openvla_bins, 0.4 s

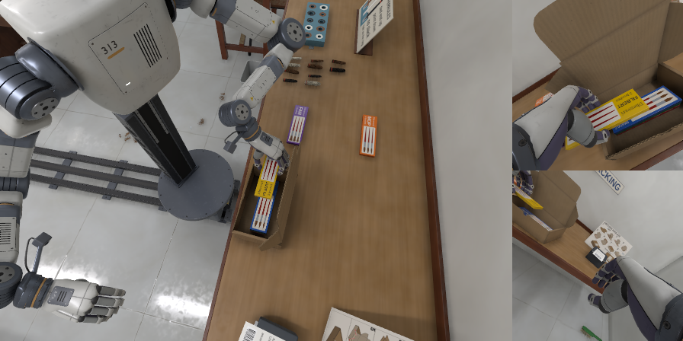R -352 307 644, 36 45 82, 91 0 -41, 21, tips 15 29 124, 21 64 126, 4 64 126, -13 65 122, -27 67 109. L 43 -6 843, 3 61 79, -96 -20 19, 50, tips 15 -17 124, 21 -81 125, 4 -82 125, -13 -82 122, -27 -78 109. Base. Camera 1676, -3 -42 -90

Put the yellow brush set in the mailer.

128 128 128 128 128 128 55 128 128 128 128 128 128 128 128 128 128 128 128 128 128 128 115 191 111 128 128 128 92 128 128 128 128 128 128 128 128 128 128 128 128 128 128 128 128 128 128
